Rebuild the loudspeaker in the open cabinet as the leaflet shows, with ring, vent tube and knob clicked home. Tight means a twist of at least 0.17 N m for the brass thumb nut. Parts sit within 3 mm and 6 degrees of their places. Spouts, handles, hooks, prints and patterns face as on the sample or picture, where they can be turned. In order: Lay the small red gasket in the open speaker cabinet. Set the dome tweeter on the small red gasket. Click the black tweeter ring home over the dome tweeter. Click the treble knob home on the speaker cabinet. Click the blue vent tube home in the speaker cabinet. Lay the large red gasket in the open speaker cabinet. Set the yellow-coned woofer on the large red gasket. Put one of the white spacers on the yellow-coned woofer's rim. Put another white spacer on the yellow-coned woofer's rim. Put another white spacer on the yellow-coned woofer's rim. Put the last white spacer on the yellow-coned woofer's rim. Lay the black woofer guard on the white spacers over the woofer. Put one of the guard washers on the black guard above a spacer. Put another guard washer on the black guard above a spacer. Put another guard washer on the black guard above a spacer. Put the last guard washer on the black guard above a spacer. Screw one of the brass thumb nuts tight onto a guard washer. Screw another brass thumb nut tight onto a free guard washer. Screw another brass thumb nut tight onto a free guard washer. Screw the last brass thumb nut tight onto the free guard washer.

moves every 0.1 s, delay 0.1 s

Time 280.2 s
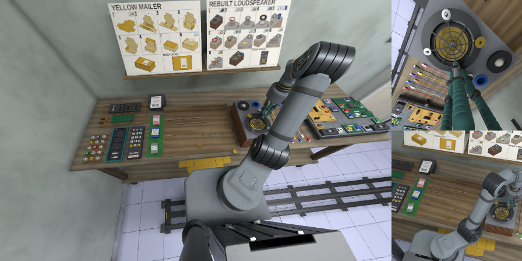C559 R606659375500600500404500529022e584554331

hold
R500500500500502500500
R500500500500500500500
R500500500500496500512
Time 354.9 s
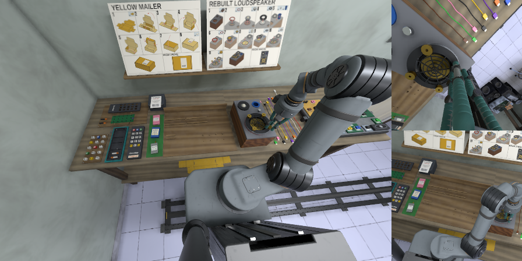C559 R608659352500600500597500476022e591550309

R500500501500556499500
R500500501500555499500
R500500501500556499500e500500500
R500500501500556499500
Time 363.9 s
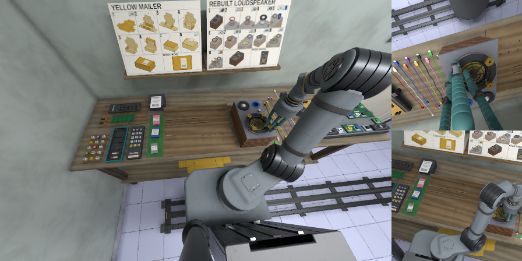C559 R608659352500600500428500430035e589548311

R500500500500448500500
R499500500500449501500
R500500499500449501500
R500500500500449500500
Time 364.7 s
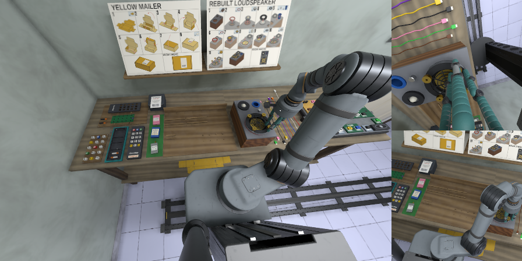C559 R608659352500600500568500427035e590550309

R501500500500449500500
R500500500500449501500
R499500500500449501500
R500500500500448500500
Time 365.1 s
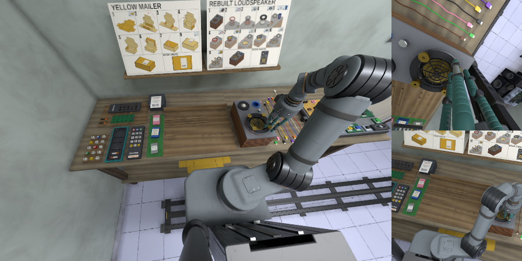C559 R608659352500600500600500494035e591550308

R500500500500448500500
R500500500500449500500
R500500500500449500500
R500500500500456500481
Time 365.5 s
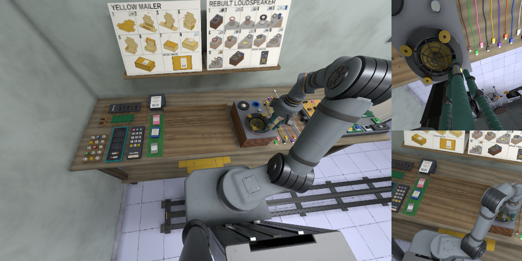C559 R608659352501600500576499565035e591550308

R500500500500493500500
R500500500500533500500
R500500500500552500500e501502501
R501500501500556500500
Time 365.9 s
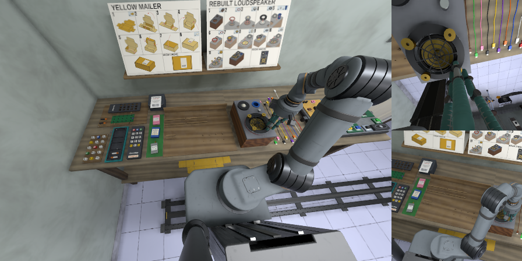C559 R608659352501600500590499543023e591550308

R501500500500556500500
R501500500500556500500
R501500500500556500490
R500500500500557500500
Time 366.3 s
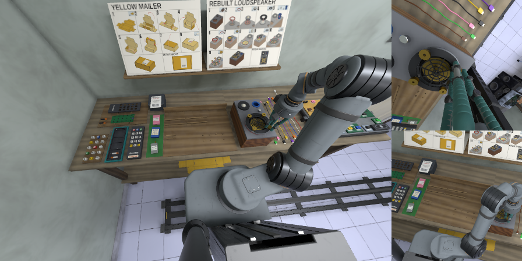C559 R608659352500600500592500461023e591550309

R500500500500556499500
R500500500500556499500
R500500500500556500500e500500501
R500500500500554500500
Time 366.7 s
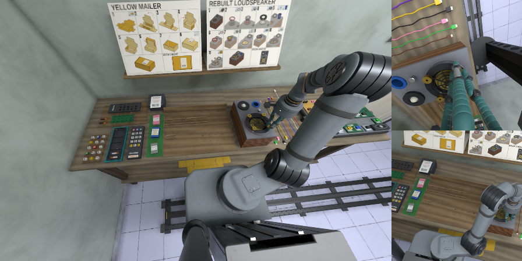C559 R608659352500600500532500405023e590549309

R500500500500542500500
R500500500499530500500
R500500500499525500500
R500500500500523500500
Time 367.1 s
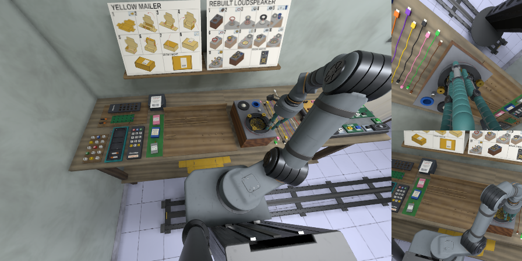C559 R608659352499600500481500402023e590549310

R500500500500523499500
R500500500500523499500
R499500500500523500500
R499500500500523500500
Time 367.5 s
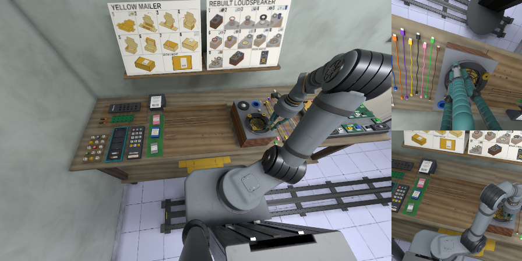C559 R608659352500600500448500414023e589549311

R499500500500523500500
R499500500500523500500e501500499
R499500500500523500500
R499500500500523500500
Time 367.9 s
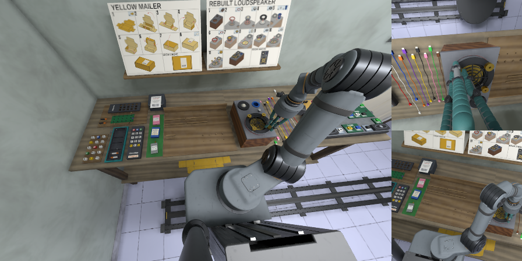C559 R608659352499600500422500437023e589549311

R499500500500523500500
R499500500500523500500
R499500500500523500500
R499500500500523500500
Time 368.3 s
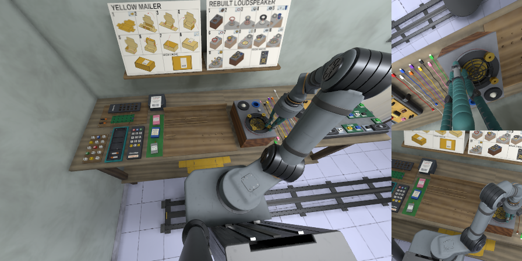C559 R608659352499600500407500463023e588548311

R499500500500523500500
R499500500500523500500
R499500500499523500500
R499500501499523500500
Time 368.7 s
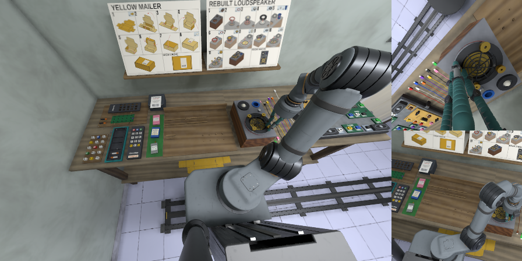C559 R608659352499600500400499501023e587548312

R499500501500523500500
R500500500500499500500
hold
hold
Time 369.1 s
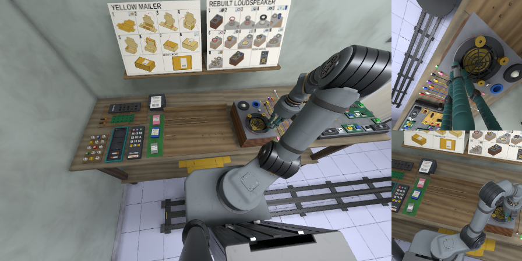C559 R608659352500600500400500509022e587548312

hold
hold
R500500500500504500500
R500500500500509500500
R500500500500512500500
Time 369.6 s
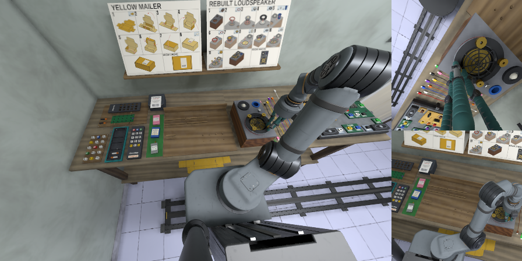C559 R608659352500600500401500513023e587548312

R500500500500512500500
R500500500500508500500
hold
hold
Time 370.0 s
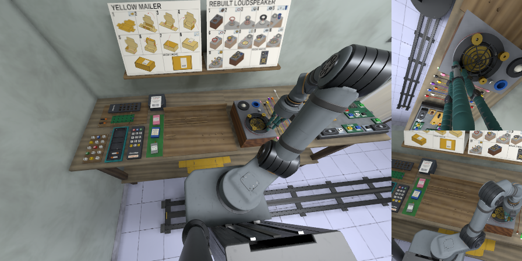C559 R608659352500600500403499525022e587548313

R500500500500501500510
hold
hold
hold
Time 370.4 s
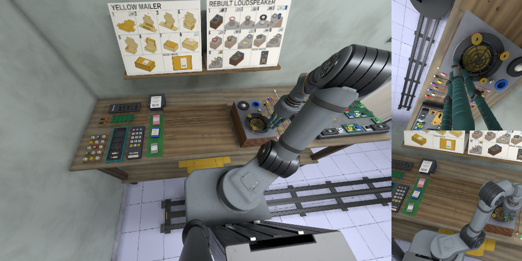C559 R608659352500600500403499526032e587548313

hold
hold
R500494500
R499486501500498500500
R497476501500493500500
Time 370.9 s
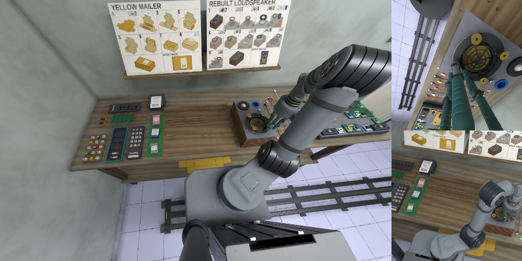C559 R608658352500600500403499526033e586547311

R494468502500486500537
R490464504500474500500
R485464506499462500500
R482469507499455500500
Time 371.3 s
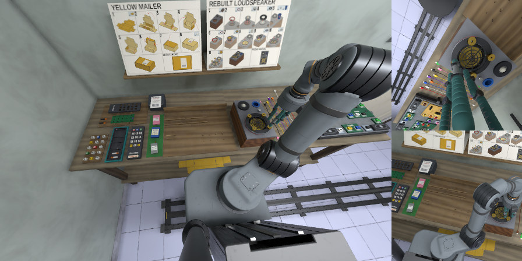C559 R605644353500600501400500497042e581544305

R480475508500451500500
R480481508500449501500e497500495
R481485507499451501500e499501498
R482491506499453501500e498500501
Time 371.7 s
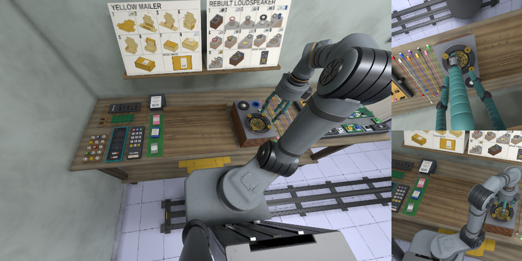C559 R597633356500600500428500431070e579544302

R482496507500456500500e497500502
R485503506500463500500
R489508504500472501500
R494511502500483501500
